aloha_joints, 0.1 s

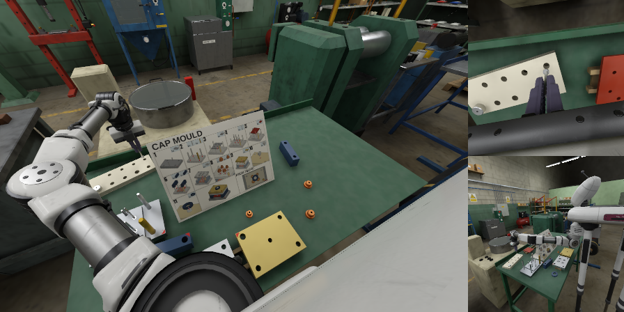R joints -38 97 99 57 -101 -86 -24, 896 118 95, 0 0 -100, 11 -99 0, 5. Torso joints 675. Base. Head -26 47. Camera 242 -35 606, 62 -30 -73, -43 -90 0
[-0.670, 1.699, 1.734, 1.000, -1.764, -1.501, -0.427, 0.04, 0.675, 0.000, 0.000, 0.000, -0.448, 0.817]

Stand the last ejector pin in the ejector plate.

[-0.767, 1.748, 1.731, 1.150, -1.796, -1.499, -0.476, 0.00, 0.674, 0.000, 0.000, 0.000, -0.448, 0.817]
